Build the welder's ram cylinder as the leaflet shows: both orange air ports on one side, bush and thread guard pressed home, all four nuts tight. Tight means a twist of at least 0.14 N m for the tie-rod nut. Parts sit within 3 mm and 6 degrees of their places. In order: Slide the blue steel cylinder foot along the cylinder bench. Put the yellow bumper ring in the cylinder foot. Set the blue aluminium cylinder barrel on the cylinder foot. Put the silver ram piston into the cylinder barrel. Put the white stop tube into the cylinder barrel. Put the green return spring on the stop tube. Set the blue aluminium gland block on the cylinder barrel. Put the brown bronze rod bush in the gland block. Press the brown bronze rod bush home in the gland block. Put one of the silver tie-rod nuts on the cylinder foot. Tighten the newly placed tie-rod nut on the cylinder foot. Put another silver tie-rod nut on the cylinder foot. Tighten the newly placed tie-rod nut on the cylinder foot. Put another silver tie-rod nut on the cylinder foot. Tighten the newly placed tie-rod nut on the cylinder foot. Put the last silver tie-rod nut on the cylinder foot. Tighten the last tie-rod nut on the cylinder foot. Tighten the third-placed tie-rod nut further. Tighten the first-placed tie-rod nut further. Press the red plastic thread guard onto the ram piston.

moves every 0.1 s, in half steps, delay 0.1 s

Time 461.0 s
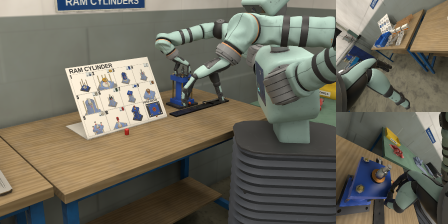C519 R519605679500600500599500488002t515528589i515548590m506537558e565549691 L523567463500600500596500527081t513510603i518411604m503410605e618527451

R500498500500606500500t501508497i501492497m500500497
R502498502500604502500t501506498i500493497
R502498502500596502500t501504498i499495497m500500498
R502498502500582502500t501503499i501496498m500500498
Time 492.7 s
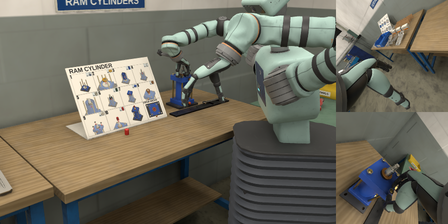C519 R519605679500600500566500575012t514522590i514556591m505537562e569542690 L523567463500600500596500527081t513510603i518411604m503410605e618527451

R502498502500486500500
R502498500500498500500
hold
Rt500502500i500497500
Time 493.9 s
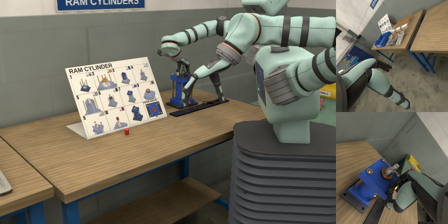C519 R519605679500600500588500548002t514528590i515549591m505537561e565544689 L523567463500600500596500527081t513510603i518411604m503410605e618527451

R500498500500600502500t502513493i503487492m500500497
R502496500500602500500i503487493m500500497
R502496500500602500500t503511495i502489494
R502496500500600500500t503509496i502490495m500500497
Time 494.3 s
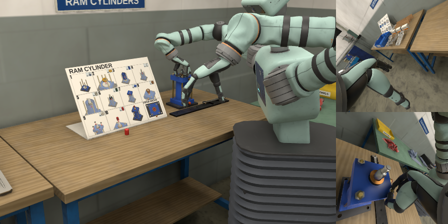C519 R518605679500600501596500473001t514528589i515548591m505537557e565550691 L523567463500600500596500527081t513510603i518411604m503410605e618527451

R502496502500600502500t502508497i502492496
R502498502500600502500t501507497i501493497m500500498
R502498502498594502500t501505498i501494498m500500498
R502496502498582502500i500495498
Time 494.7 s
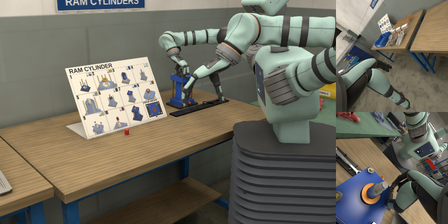C519 R518605679500600501552500415002t514528590i516548591m505537555e575556696 L523567463500600500596500527081t513510603i518411604m503410605e618527451

R502496502498548502500t502504498i501496498m500501498
R502496502500516502500t502503498i500496498
Rt502503499i500497499
Rt501502499m500500501
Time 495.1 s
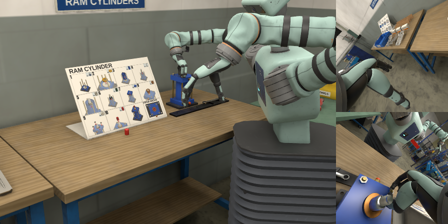C519 R518605679500600500533500405003t514527590i515549592m505538553e579556697 L523567463500600500596500527081t513510603i518411604m503410605e618527451

Ri501497499
Rt500501499i500499499m500500501
R504498501500494500500t500499500i500500499m500500499
R504498499500464500500i500501500m500500499
R504498499500432500500t500498500i500502500
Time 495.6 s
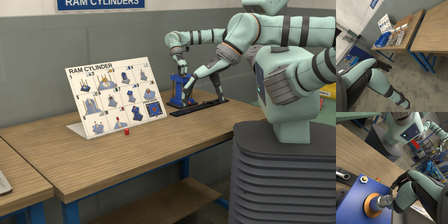C519 R518605679500600501538500408005t514526590i515550592m505538553e577556697 L523567463500600500596500527081t513510603i518411604m503410605e618527451

R502498498500410500500t500497500i500503500
R502498498500400500500t500495500i499506499m500500501
R502498498500398500500t500497500i499507500m500499505
R502498498502396500500i499506500m500500505
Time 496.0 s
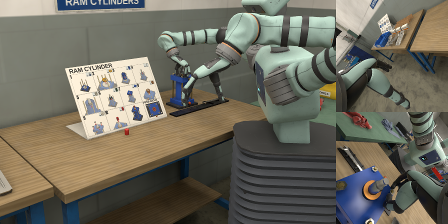C519 R518605679499600500588500452010t514523590i515554591m505538553e567553693 L523567463500600500596500527081t513510603i518411604m503410605e618527451

R504496497502396500500i499504501m500500505
R504496499502396500500m500500505
R504496501500396500500
R504498501500398500500i500500501
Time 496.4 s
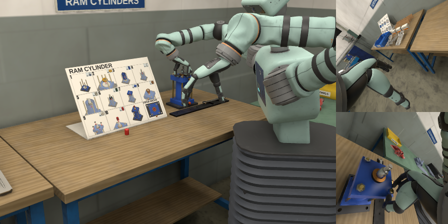C519 R519605679499600500595501530013t514522590i514558591m505537560e565545690 L523567463500600500596500527081t513510603i518411604m503410605e618527451

R502498502500406500500i500499500m500500502
R502498502500422500500
R502498500500454500500i500499500
Ri500499500
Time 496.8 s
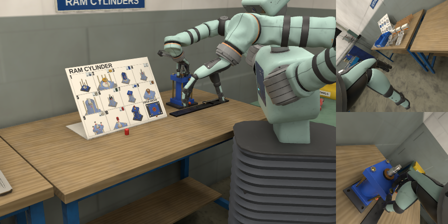C519 R519605679500600500558500581013t514522590i514558591m505537562e569542691 L523567463500600500596500527081t513510603i518411604m503410605e618527451

R500498500500498500500
Ri500499500
Rt500502500i500497500
Rt500504500i500495500
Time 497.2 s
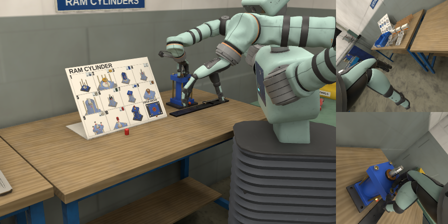C519 R519605679500600500555500583012t514522590i514557591m505537563e569542691 L523567463500600500596500527081t513510603i518411604m503410605e618527451

R502498500500498500500
Rt500503500i500495500
R502498500500506500500t500502500i500496500
R502498500500536502500t500502500
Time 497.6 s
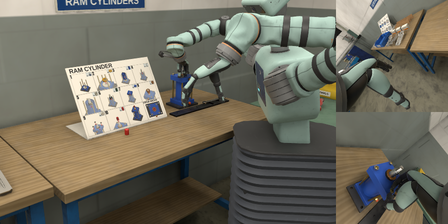C519 R519605679500600500555500583006t514526590i515551591m505537563e569542691 L523567463500600500596500527081t513510603i518411604m503410605e618527451

R502498500500568502500t500502500i500501500
R502498500500590500500t500501499i500497499
R500498498500600498500t502508496i502490495m500500498e475512491
R500498500500602500500t502515492i503484491m500500497
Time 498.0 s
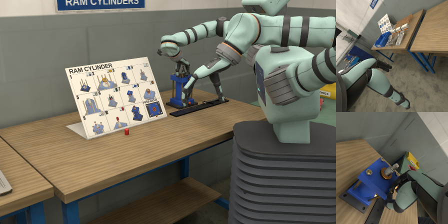C519 R519605679500600500591500542004t514527590i515550591m505537563e564544689 L523567463500600500596500527081t513510603i518411604m503410605e618527451

R500496500500602502500
R502496500500602500500t502513494i503486492m500500497
R502496500500602500500t502511495i502488494m500500497
R500496500500602500500t502509496i501490495
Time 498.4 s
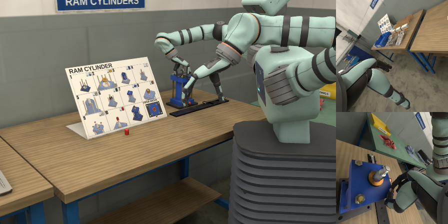C519 R518605679500600501594500465001t514528590i515548591m506537559e567551692 L523567463500600500596500527081t513510603i518411604m503410605e618527451

R500496502500602502500t502507497i502492496m500500497
R502498502500594502500t501506498i501493497
R502496502498580502500t501504498i501495497m500500497
R502496502498548502500t501503498i500496498
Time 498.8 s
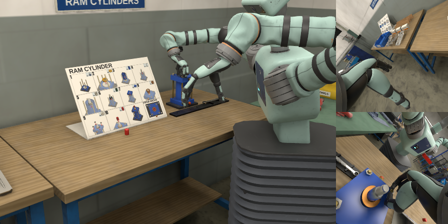C519 R518605679501600501546500411002t514528590i515548591m506537556e577555697 L523567463500600500596500527081t513510603i518411604m503410605e618527451

R502498500500518502500t502502499i501497499
hold
Rt501502499
Ri500498499m500500501
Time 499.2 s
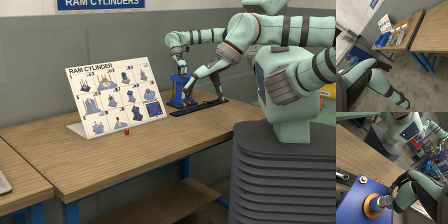C519 R518605679500600501532500405003t515527590i516549592m506537554e579554697 L523567463500600500596500527081t513510603i518411604m503410605e618527451

Rt500501500i500499500m500500501
R504498501500492500500t500499500i500501500m500500499
R504498501500464500500m500500499
R502498500500432500500t500498500i500502500
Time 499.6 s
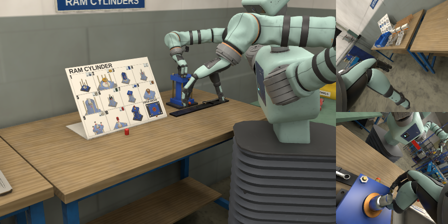C519 R518605679500600501544500410005t514526590i516550592m506537554e577555697 L523567463500600500596500527081t513510603i518411604m503410605e618527451

R500498498500410500500t500497500i500503500
R502498498500400500500t500495500i499507500m500500502
R502498498500398500500t500498500i499507500m500500505
R504498499500398500500i498506500
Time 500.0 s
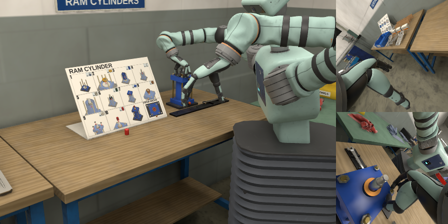C519 R518605679500600500592500461011t514522590i515555591m506537556e567552692 L523567463500600500596500527081t513510603i518411604m503410605e618527451

R504498499502396500500i498504500m500500505
R504496499502396500500m500500504
R504496499500396500500
R504498501500398500500i500499500m500500502
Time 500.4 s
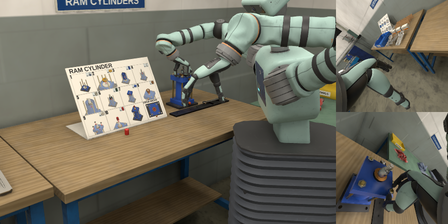C519 R519605679500600500592500539012t514523590i514559591m506537561e565544689 L523567463500600500596500527081t513510603i518411604m503410605e618527451

R502498502500406500500i500498500
R502498502500420500500
R502496500500454500500
R502496500500486500500
